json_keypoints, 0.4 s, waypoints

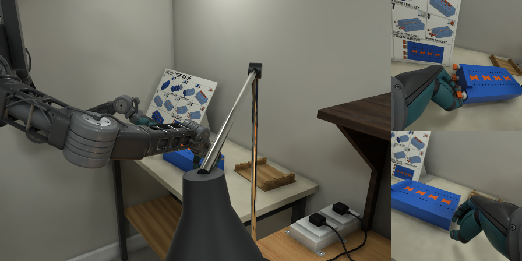R 634 -143 54, -14 35 -93, 93 36 0, 20, tips 15 29 124, 24 63 126, 6 64 125, -10 40 66. L 552 119 52, 13 -71 -69, -88 -40 25, 7, tips 15 -32 124, 15 -62 126, 7 -45 63, -10 -43 56. Base. Camera 271 -1178 595, 29 89 -34, 95 -31 0
{"right": {"points": [650.3, -184.7, 165.6, 615.2, -149.8, 54.4, 652.5, -135.3, 54.4], "thumb": [15.0, 29.0, 124.0], "index": [23.7, 63.5, 125.6], "middle": [6.4, 64.3, 124.8], "ring": [-10.2, 40.2, 65.8]}, "left": {"points": [536.0, 204.0, 135.1, 540.2, 113.0, 55.8, 564.2, 124.1, 49.1], "thumb": [14.7, -31.6, 124.2], "index": [15.2, -62.4, 125.5], "middle": [6.5, -45.5, 63.1], "ring": [-10.0, -42.5, 56.2]}, "base": [0.0, 0.0, 0.000]}

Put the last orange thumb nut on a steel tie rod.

{"right": {"points": [649.9, -184.0, 165.2, 614.4, -149.3, 54.1, 652.4, -134.5, 54.0], "thumb": [15.1, 28.9, 124.0], "index": [24.2, 64.8, 125.9], "middle": [6.4, 64.5, 124.9], "ring": [-10.2, 40.2, 65.9]}, "left": {"points": [515.7, 195.2, 135.4, 542.0, 113.1, 51.4, 560.2, 121.4, 51.3], "thumb": [17.0, -51.4, 117.2], "index": [18.4, -43.0, 118.3], "middle": [6.5, -44.5, 63.2], "ring": [-9.9, -42.6, 56.2]}, "base": [0.1, 0.1, 0.000]}
